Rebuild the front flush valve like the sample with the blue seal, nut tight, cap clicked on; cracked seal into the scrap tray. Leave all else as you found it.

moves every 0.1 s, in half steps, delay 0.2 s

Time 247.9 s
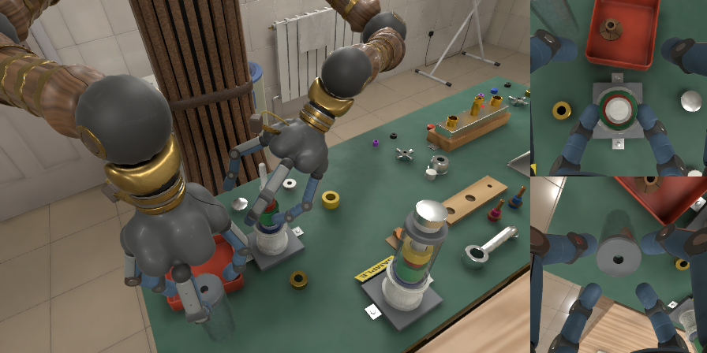C542 R466607314500600500597500526068t500456678i544500679m500544679r456500679e384531380 L488613357442575469420453537092t500570679i569500679m501458680r460501680e570579473

hold
L500498502
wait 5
L501498504
hold
hold
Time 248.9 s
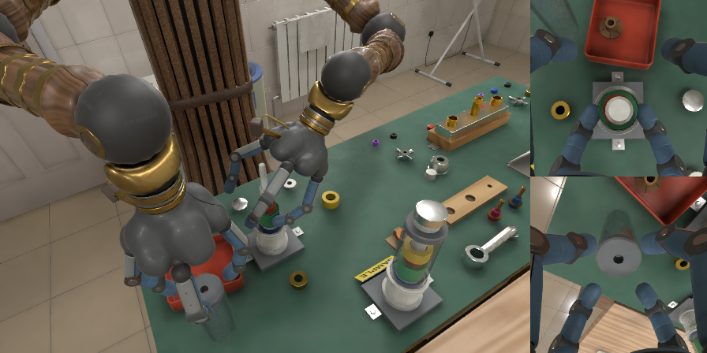C542 R466607314500600500597500526068t500456678i544500679m500544679r456500679e384531380 L488615357442575469420453537092t500570679i569500679m501458680r460501680e570580473

hold
Lt500494500i494500500m499504499r502499499
L501498504t500489500i489500500
L516492512t500488500i488500500
L536486523t500488500i487500500
L560478536t500499500i498500499m499505498r504499499e528494536
L573476544500502498500t500493500i493500500m500489500r489500500e535490543
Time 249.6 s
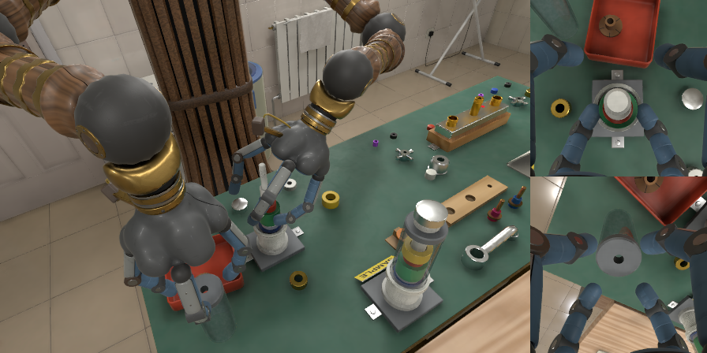C542 R466607314500600500597500526068t500456678i544500679m500544679r456500679e384531380 L490614358442575469420453537081t500560679i560500679m501459680r460501679e571580475

L571484542499512492500i495500500m500488500e530480528
L556496536500524484500e527468504
L543510534500534476500e522456485
L535522533500542470500e519454477
L533526533499544468500e514454474
